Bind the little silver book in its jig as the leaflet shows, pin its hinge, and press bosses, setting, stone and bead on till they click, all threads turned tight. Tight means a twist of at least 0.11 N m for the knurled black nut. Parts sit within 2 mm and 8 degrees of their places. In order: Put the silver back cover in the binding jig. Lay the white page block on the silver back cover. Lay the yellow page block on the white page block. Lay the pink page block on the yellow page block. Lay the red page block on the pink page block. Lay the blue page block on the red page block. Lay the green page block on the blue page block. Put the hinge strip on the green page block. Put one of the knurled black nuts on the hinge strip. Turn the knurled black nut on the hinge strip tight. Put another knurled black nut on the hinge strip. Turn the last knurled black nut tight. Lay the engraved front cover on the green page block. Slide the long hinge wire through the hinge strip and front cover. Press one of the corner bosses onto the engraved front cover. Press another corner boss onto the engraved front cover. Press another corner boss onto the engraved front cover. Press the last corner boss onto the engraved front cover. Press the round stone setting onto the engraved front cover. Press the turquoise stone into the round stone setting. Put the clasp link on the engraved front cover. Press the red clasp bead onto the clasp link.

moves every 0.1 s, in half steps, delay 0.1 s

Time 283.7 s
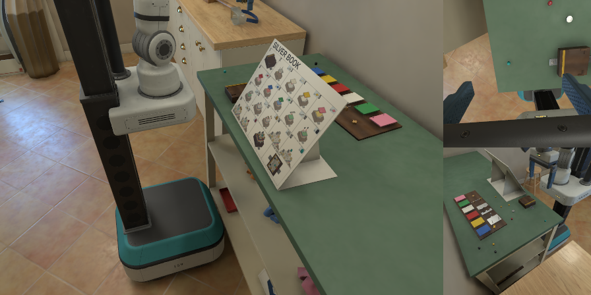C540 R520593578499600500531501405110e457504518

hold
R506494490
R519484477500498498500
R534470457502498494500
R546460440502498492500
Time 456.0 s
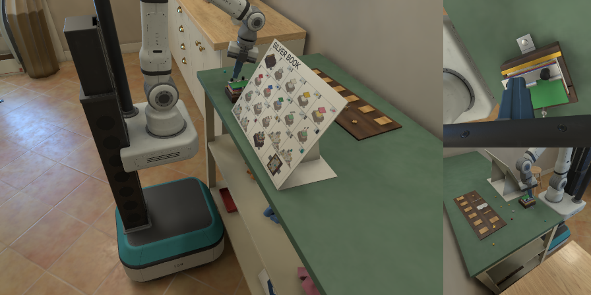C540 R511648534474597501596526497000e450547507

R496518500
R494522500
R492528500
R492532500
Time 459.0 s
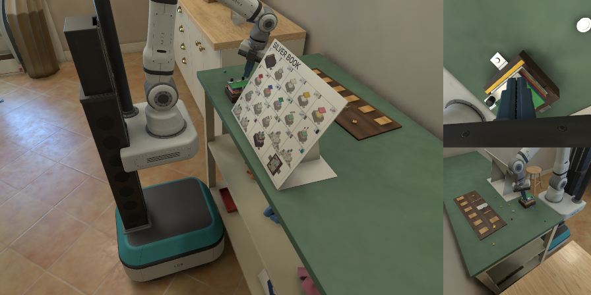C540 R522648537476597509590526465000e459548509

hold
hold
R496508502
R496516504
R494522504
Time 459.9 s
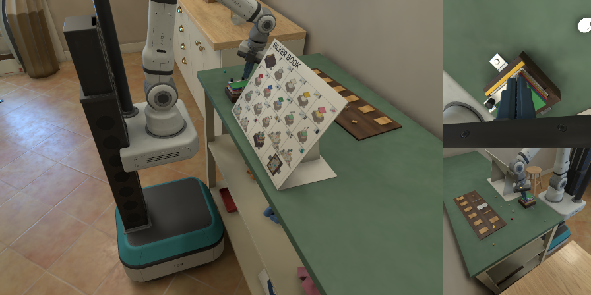C540 R522649537477597509590525464000e459548509

R486530488
R485530485
R483530483
R483530481
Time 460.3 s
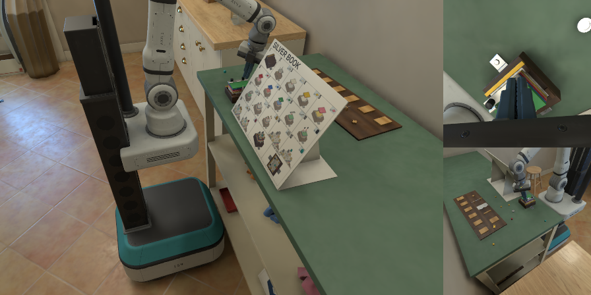C540 R522649537477597511590525464001e458548509

hold
R483530483
hold
hold
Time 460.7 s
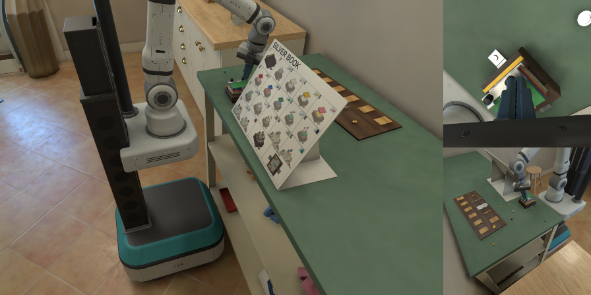C540 R521650535477597511590525464000e457548508

hold
R492516500
R494506500
R498496500
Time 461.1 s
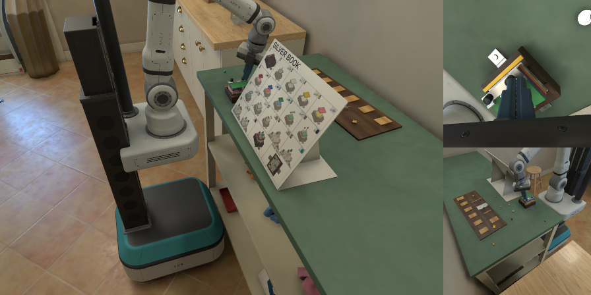C540 R521650535477597510590526464000e457548508

R500488500498500500519
R496488504492510488500
R494492508487520476500
R490498510485524467500
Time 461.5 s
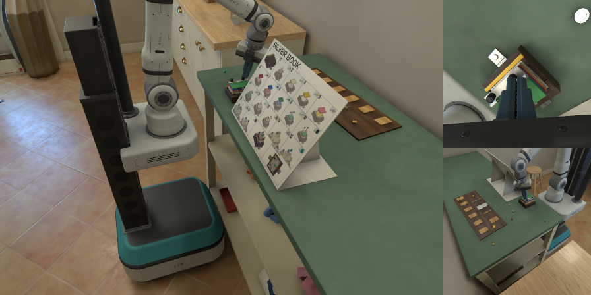C540 R521648536482598507589519459005e455547508

R490502510485524469500
R494510506491516482500
R498516502
R500514498
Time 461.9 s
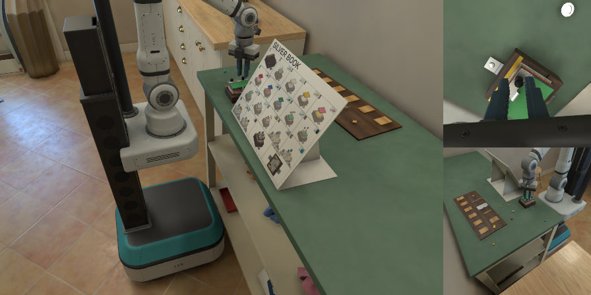C540 R519649537500600500584500446019e445547505

R500506500
hold
hold
R500502498
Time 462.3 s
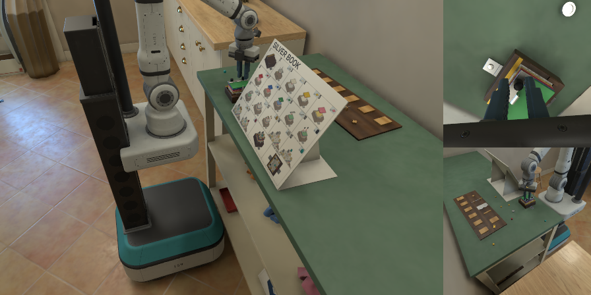C540 R519650537499600500584501446019e445547506

R500502498500498500481
hold
hold
hold
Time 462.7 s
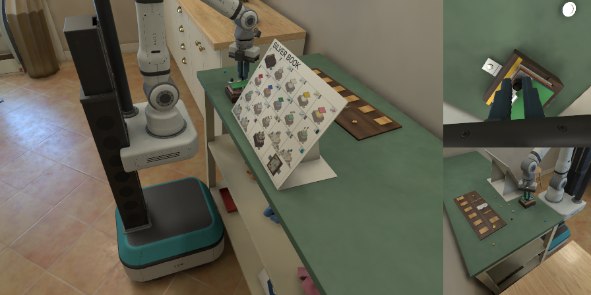C540 R519651537499600500585501447012e445547506

R500500500500502500500
R500500500500510500500
R500500500500520500500
R500500500500522500500
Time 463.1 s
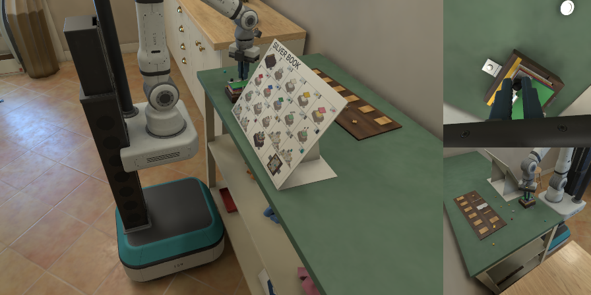C540 R519651537499600500582501443011e446547506

R500500500500520500500
R500500500500514500500
R500500500500510500500
R500500500500508500500
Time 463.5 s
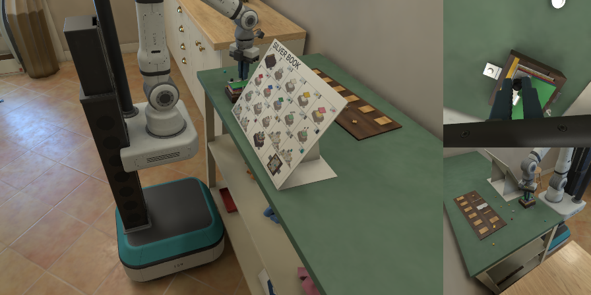C540 R519651537499600500574501433011e446547506

R500500500500506500500
hold
hold
R500500500500500500510
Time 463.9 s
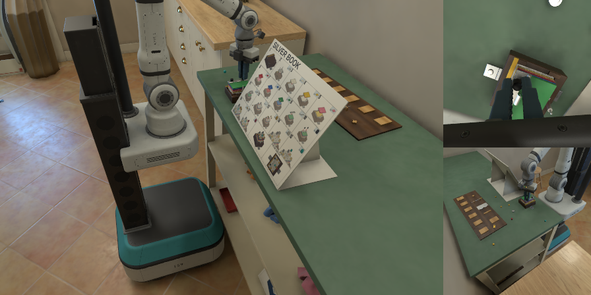C540 R519651537499600500572501430011e446547506

R500500500500500500508
hold
hold
hold
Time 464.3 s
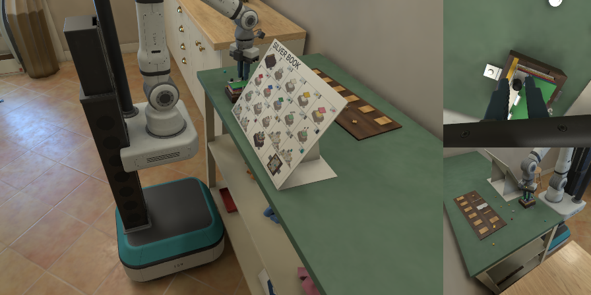C540 R519651537499600500572501430019e446547506

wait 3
R500490500500504498500
R500482500498512498497
R500486502496530498500
R502496504494548496500
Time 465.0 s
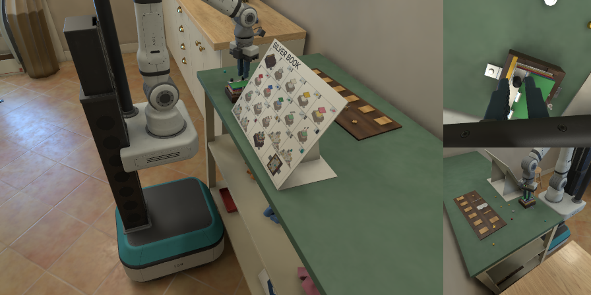C540 R519648537500600499567499426019e444546505

R504500504492564496497
R502500502492572496494
R502500504492574496500
R502498504490574498500
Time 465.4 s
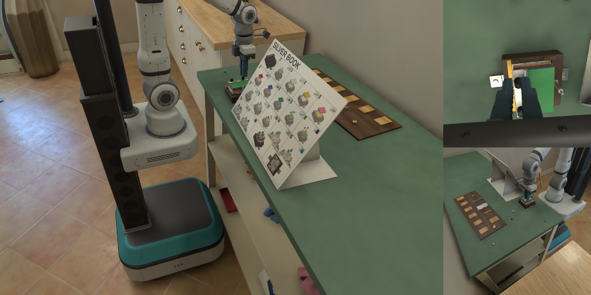C540 R520648537501600493526493404010e445547506

R502498504490574500500
R500500504490574502490
R498500506490574502500
R498500506492572504500
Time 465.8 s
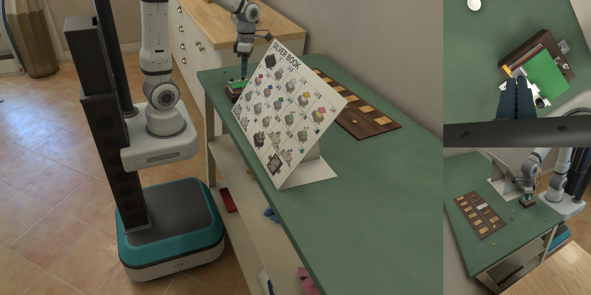C540 R520648538495599486473485405000e450547508

R500500504494562504500
R500500502494548504500
R498502502496528502500
R498504502500512500500
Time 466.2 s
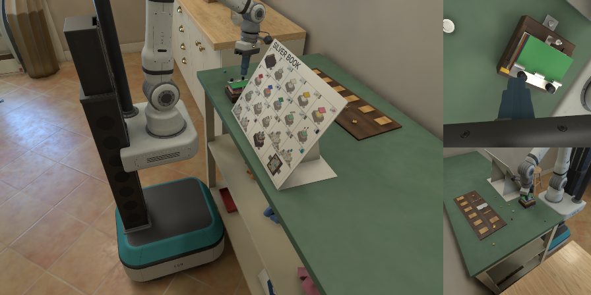C540 R520648539486598484438479425000e455547511

R498504500
R500502500500500500500
hold
hold
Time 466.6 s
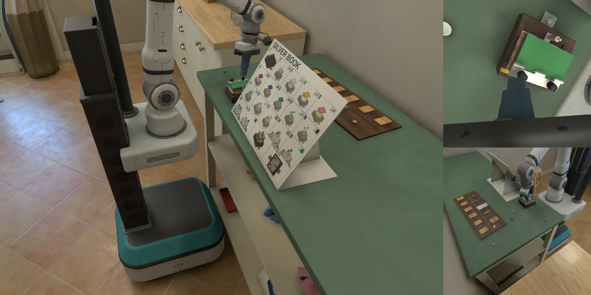C540 R520649539486598485436479426000e456547511

R498508496
R498516494
R496524494
R496532492
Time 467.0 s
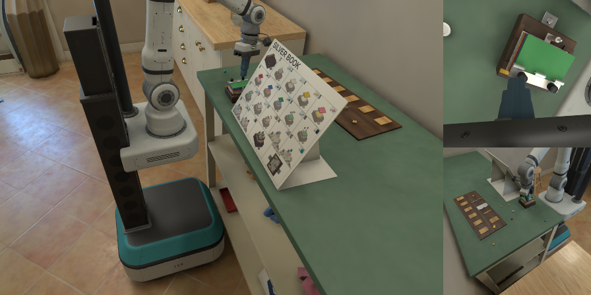C540 R519649539486598485436480426000e456547511

R496534490
R498532488
R500532488
R503532486
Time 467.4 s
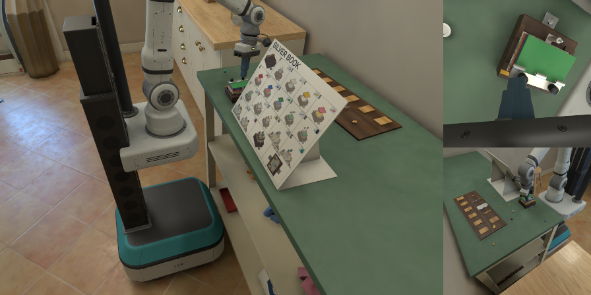C540 R520650539487598485435480426000e456547511

R503532484
R503532484
hold
hold
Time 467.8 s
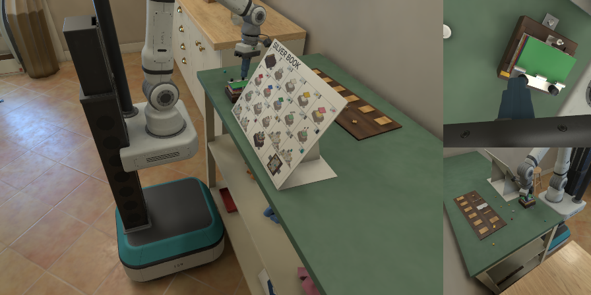C540 R520650539486598485435480426000e457548511

hold
R501532484490498508500
R499532482479498515500
R497534482475500519500
R497534480477500517500
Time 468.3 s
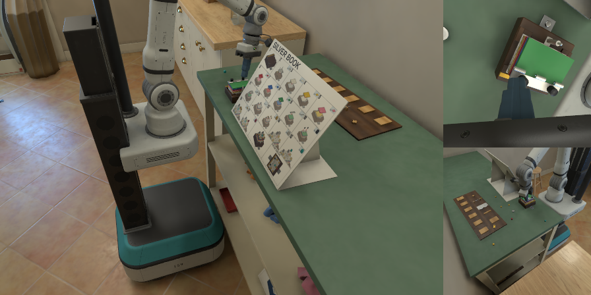C540 R520650538481596479437472428000e460548513

R499534478486500511500
hold
R499534476
R499534476
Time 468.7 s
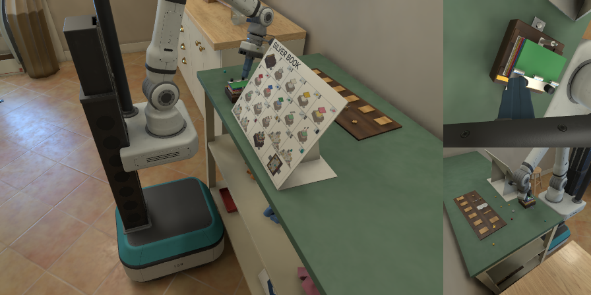C540 R521650538473592470439460431000e467550517

hold
R501534476498498500500
hold
hold
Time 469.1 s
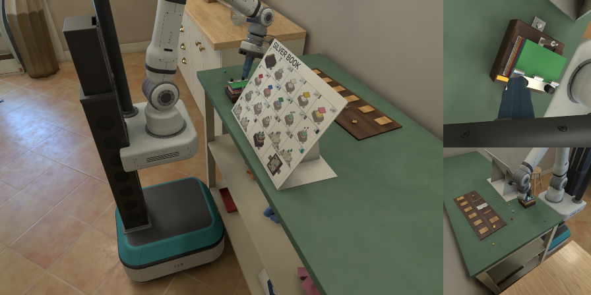C540 R521650538473592471439460431000e467550517

R499524482
R498512488
R500504494
R500496498
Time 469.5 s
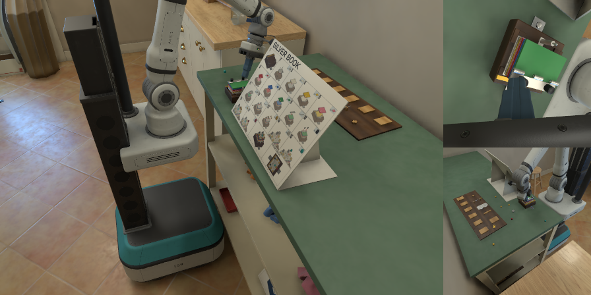C540 R521650538472591470440460431000e467550517

R502490500
R498488502
R482492501
R464496495
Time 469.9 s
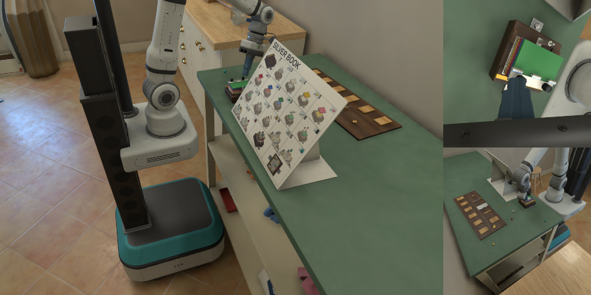C540 R521648538473591469440459431000e466550517

R450498488
R448500488
R458504490
R474508491
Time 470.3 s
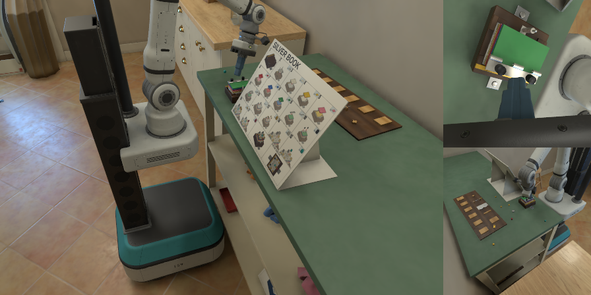C540 R512647536474591469440459431000e458548514

R488508496
hold
hold
hold
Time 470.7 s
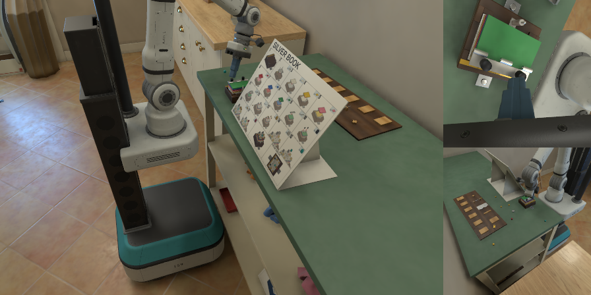C540 R508649535473591469440459431000e456548512

R498508496
R496518492500502500500
R494524490
R492532488
R495534484500500502500
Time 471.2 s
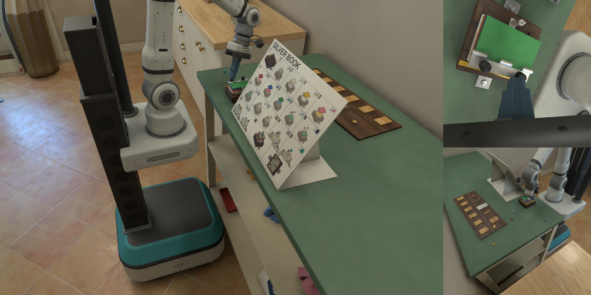C540 R508649535474592470439460432000e456547512

R499534480
R501534478
R505534474
R507534472
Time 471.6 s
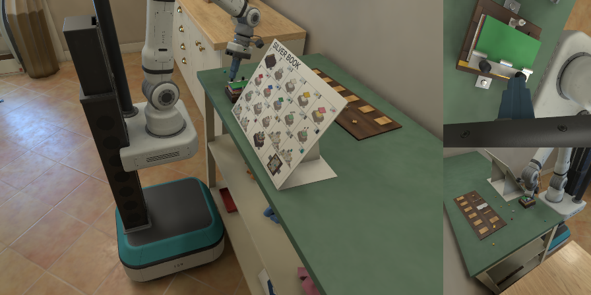C540 R508649535473591470439460432000e457548513

R504500496500500500510
R504502496500500500505
hold
R498502500
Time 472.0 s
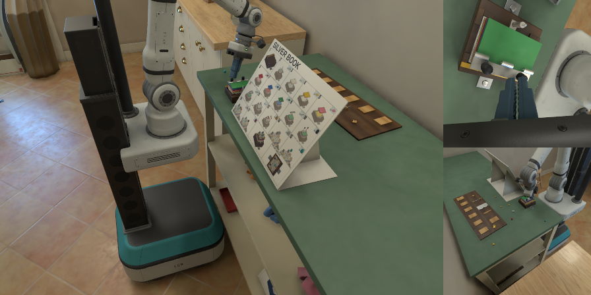C540 R509649535472591471439459432005e457548513

hold
hold
R502492504504500496506
R506486506506502494500
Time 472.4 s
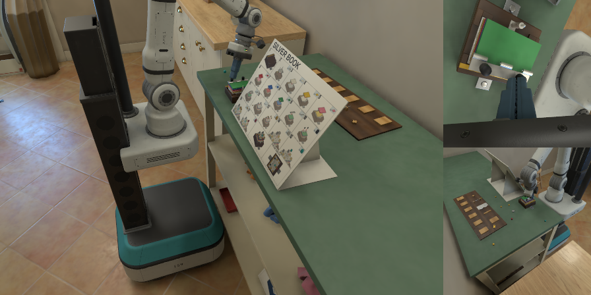C540 R509649535472591470439459432000e457548512

R508484506512506486500
R512488506519510481500
R512486506521510477500
R512486508521510477500
